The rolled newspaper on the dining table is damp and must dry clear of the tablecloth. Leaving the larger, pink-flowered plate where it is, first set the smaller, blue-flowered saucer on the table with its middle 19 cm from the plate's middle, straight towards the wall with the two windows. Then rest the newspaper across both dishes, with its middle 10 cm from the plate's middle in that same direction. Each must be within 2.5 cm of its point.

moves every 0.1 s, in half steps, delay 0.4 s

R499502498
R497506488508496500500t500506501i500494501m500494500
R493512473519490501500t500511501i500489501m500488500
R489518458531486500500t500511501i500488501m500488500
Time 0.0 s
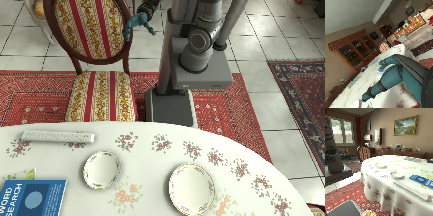C562 R494602379535506407406498465081t513490603i518589604m503590605e544545403

R486520448535484501500t500512500i500489500m500488500
R485522444540484502500t500511500i500489500m500488500
R484524440540484504500t500512500i500489500m500488500
R483524438541484508500t500512500i500489500m500488500
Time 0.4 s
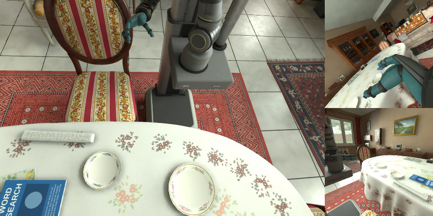C562 R494603377538512408408500462071t513497605i518580606m503581605e545545402

R483526436542484509500t500511500i500488500m500488500
R485526436542486511500t500510500i500494500m500495500
R484526434542488511500t500503500i500494500m500495500
R486526433543488513500t500503500m500496500
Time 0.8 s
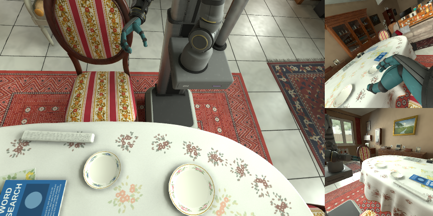C562 R491607368547533418412509453044t513511605i518567606m503567605e548544398

R486526431542490518500t500504499i500495499m500497499
R487528429541490522500t501516496i500489497m500494498
R487528427538492525500t500503499i500498499m500499499
R488530425536492528500t501508498i500495499m500497500
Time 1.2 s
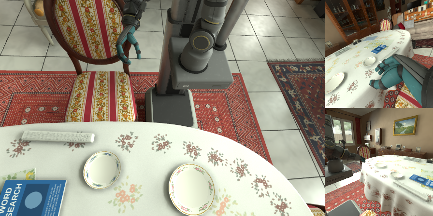C562 R488613356551557435416517449025t513520605i518557606m503557605e551543394

R488532423534494528500t500494502i500506501m500502501
R489532422532494533500
R489534420528494536500i500505501
R489534420525492539500
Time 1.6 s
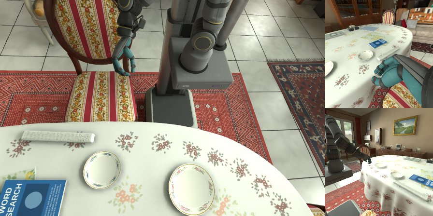C562 R486618345545576454417518448012t513528603i518551604m503554604e553543392

R488536418521492540500
R490536418516492543500
R490536418510494545500
R492534423505492542500
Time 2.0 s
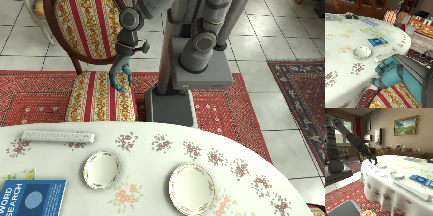C562 R484623334533589469416512447019t513524604i518555605m503555605e553543391

R492532432500492537500
R494530439496492532500
R497534441494492533500e482510455
R495542435493490535500e477516446
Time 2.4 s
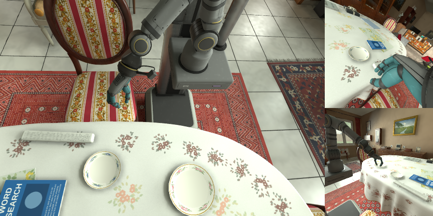C562 R481629320510597479417497444020t513523605i518556605m503556605e548544389

R494552431488486539500e463524440
R493560429484484540500e448534437
R493566429479484539500
R494570431476482535500
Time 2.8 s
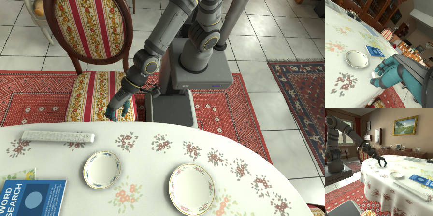C562 R479634310492597477422480440020t513523605i518556605m503556605e543545384

R495574435475482531500
R495578443475482530500
R496572453476484525500
R497560466480488520500
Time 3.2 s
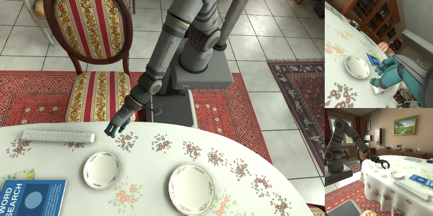C562 R477643297473590467435457437020t513523605i518556605m503556605e534551373

R498540478487492512500
hold
R499510496
hold
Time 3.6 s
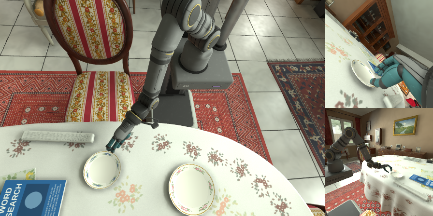C562 R476656286462578450452437439020t513523605i518556605m503556605e520567359

hold
hold
hold
hold
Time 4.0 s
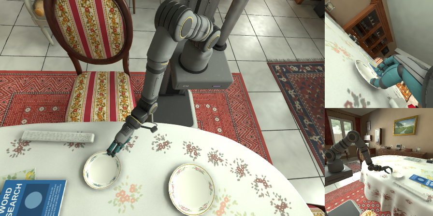C562 R476658285461575447455434440020t513523605i518556605m503556605e519570357

R500504500
hold
R499504498
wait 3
R500504500
R499508498
R499512498
R499514496
R499516496
R497516495
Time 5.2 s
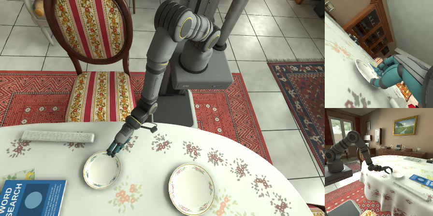C562 R476658285461576447455434440020t513523605i518556605m503556605e518571357

R497516495
R497516497
R499516498
R500516500
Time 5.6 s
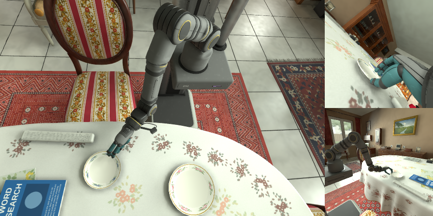C562 R476660284461576447455434440020t513523605i518556605m503556605e518572356

R500518500
R500518500
R500502500
Rt499497500
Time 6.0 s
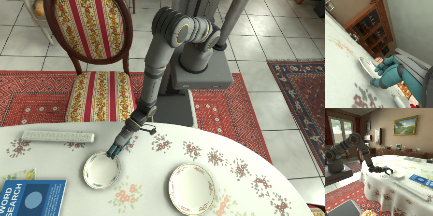C562 R475663284461576447455434440020t513523605i518556605m503556605e517574355

R499498498t499495500
Rt500498500
hold
Rt500499501
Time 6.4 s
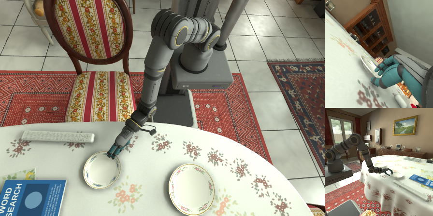C562 R475664284461575447455434440017t513526604i518556605m503556605e516576355

R499502498
R497502495
R493502489
R487502483
R486502479
R487504481
R490504484t500503500i500499500m500499500
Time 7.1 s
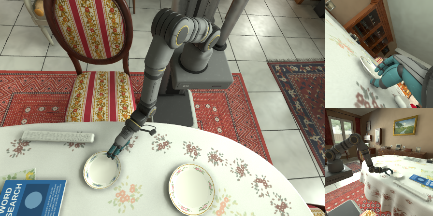C562 R475663283461576447455434440020t513523605i518556605m503556605e517575355

R493504489t500501499i500496500m500496500
R497506495t500501500
R500506500i500496500m500495500
R503508503i500495500m500495500
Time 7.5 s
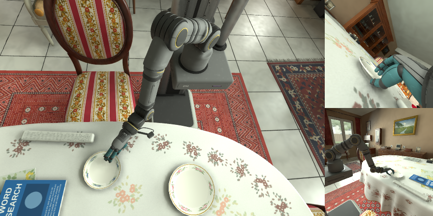C562 R473663280461576447454435440020t513523605i518556605m503555605e516577354

R503508503t500499500m500495500
R503508503i500495500m500495500
R503506503i500495500m500495500
Ri500495500m500495500
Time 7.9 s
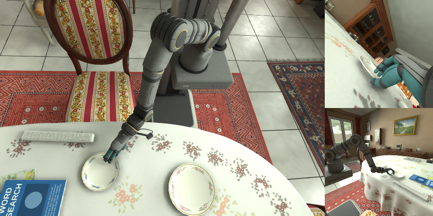C562 R472664280461575447455434440012t513525604i518551605m503550605e516577354

Rt500499501i500496500m500499500
Rt500505499i499496498m500499499
hold
Rt500506499i500495498m500497499
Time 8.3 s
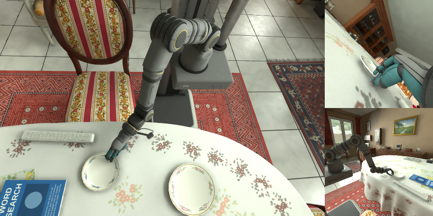C562 R473664280461575447455434440005t513528604i518545606m503544605e516577354

Rt500506499
Rt501506498i500494498m500496499
R497492497t501508497i499493497
R496478493t501509497i499493497m501495498
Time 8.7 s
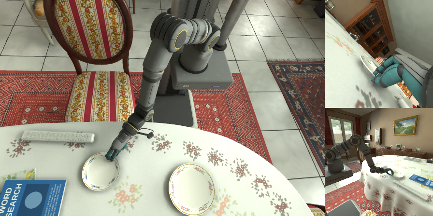C562 R473665280461575447455434440001t513530604i518544605m503544605e516578353

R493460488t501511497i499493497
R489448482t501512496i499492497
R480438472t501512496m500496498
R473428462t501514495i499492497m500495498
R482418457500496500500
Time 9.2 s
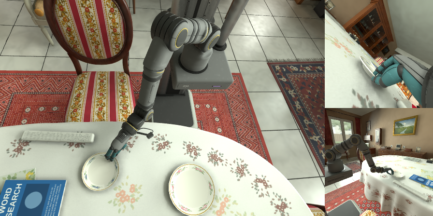C562 R472661280461576447454434440000t513530604i518543605m504542605e517575354

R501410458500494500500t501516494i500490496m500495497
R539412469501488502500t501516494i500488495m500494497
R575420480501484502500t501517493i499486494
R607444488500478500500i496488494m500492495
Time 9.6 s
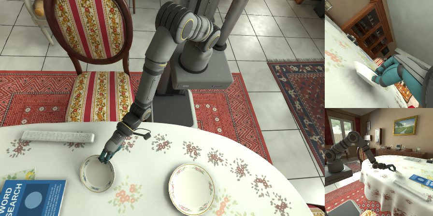C562 R468649274461576447455435439000t513532604i517542605m504541605e520570357

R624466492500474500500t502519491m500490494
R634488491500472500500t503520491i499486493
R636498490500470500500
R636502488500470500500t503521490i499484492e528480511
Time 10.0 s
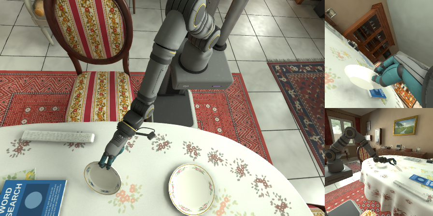C562 R479635270465576444460434436000t512532604i518541605m503542606e527561361

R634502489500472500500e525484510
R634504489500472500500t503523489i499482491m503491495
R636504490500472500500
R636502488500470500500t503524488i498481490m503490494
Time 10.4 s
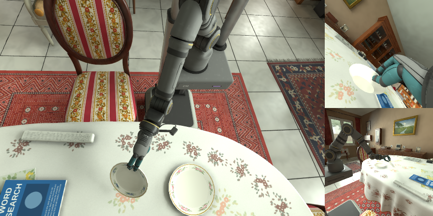C562 R499633268474576440470435430000t513532603i516542605m502541605e532557363

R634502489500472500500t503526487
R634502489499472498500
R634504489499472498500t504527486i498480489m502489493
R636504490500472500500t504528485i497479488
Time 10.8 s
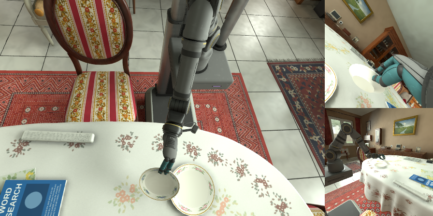C562 R523634266484576437482435426000t513532603i518542605m502541605e537555363

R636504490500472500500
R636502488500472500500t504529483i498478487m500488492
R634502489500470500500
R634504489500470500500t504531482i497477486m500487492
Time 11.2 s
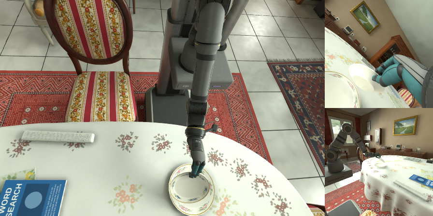C562 R546634264495576435495435425000t513533603i517542605m503541605e541554362

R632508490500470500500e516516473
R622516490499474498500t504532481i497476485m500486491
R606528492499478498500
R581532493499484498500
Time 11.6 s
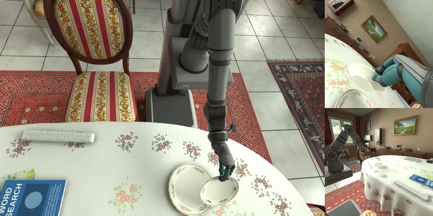C562 R570634262506576435508435425000t514533603i518542605m505541605e546555358

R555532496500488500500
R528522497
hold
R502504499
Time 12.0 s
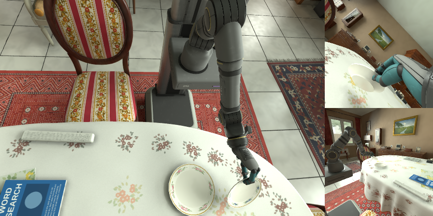C562 R592638260516576437519435427000t513533603i518541605m504541605e549560350

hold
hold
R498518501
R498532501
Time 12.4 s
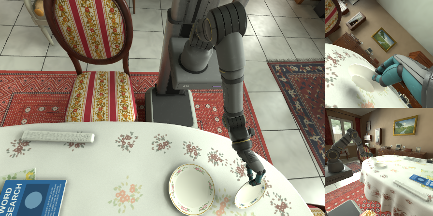C562 R596640260518576437521435427000t513533603i518541605m504541605e550562348

R494544508
R493544519
R491542527
R491540529
R491542527
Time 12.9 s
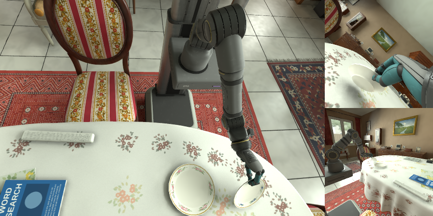C562 R596642260518576437521435427000t513533603i518541605m504541605e550564347

R490542523
R492542523
R493540520
R494538518
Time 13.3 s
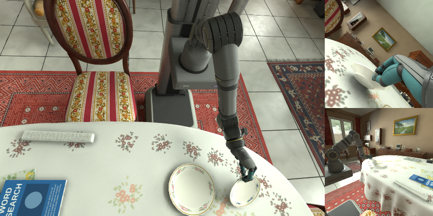C562 R595649264518576437521435427000t513533603i518541605m504541605e549567344

R494538516t505534479i497478486
R495536514
R495536512
R496532507i497479488
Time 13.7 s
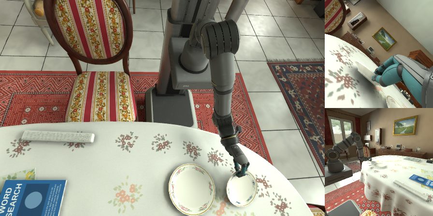C562 R594656268518576437521434428000t513532604i518540605m504540605e549570341

R497526505t503528487i498484492m500490494
R499518502t501511496i499495497m500497498
R498508501t500501500i500501500m500501500
R498502501t500500499i500502500
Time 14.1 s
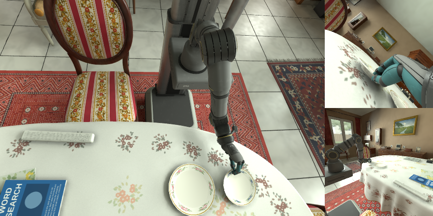C562 R593662270518575437521434428000t514530604i518540604m504540604e548576338

R498500501t500499499i500502500m500502500
Rt500499499i500502499m500502500
Rt500496500i500507500m500508500
R500500500t499492500i501514500m500512500
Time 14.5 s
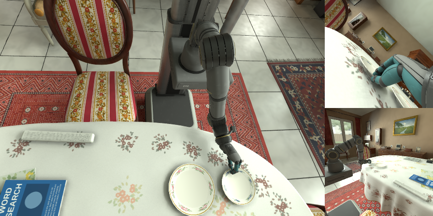C562 R593664271518575437521434428001t514528605i517542605m504542605e548577338

Ri500511501
hold
R499502502t499494501i500504501m499505501
R495500512t499488501i500508501m499509501
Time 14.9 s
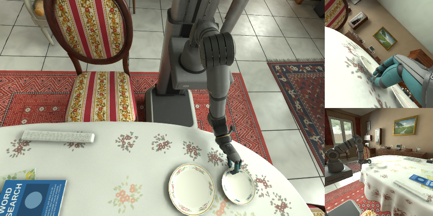C562 R593664271518576437521435427005t514526604i517544604m504545605e548576338

R492494523t499480500i500513500m500513500
R491484529t499472499i500516500m500516500
R489470528503502503500t500470498i500514500m500514500
R477452523506504507500t500473497
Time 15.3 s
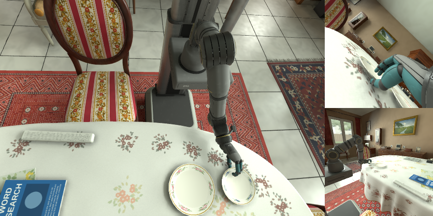C562 R593664271518576437521435427022t513522604i518556605m504556605e548575338

R458438520508508508500t500480496m500504500
R424444516511508510500t500499500e482422579
R395462516511510511500t500512502e473434576
R374480515511508511500t500515503
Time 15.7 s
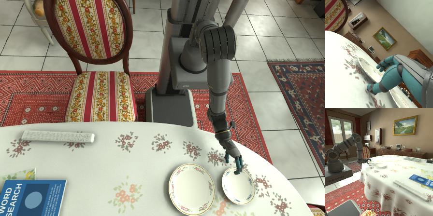C562 R591660275518576437521435427055t513504604i518572606m503572605e548572341

R367486515511508511500
R365488515511508511500t500505501
R367488513511510511500
R367488513511510511500
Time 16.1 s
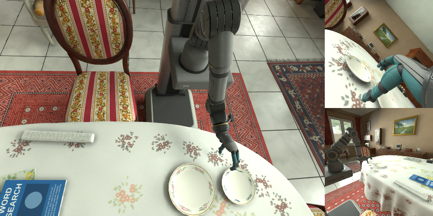C562 R580651279511580441522440423071t513492603i518576606m503576605e546560352

R367490513511510511500t500501500
R365490515511508511500
R365494515511508510500
R365496515511508510500
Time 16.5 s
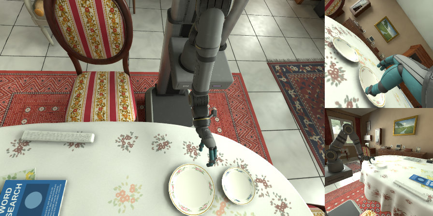C562 R557649282502584446521447418061t513502605i518576606m503576605e541554362

R367498515511508510500
R365500515511508510500
R365502513509508510500
R365504513509508510500
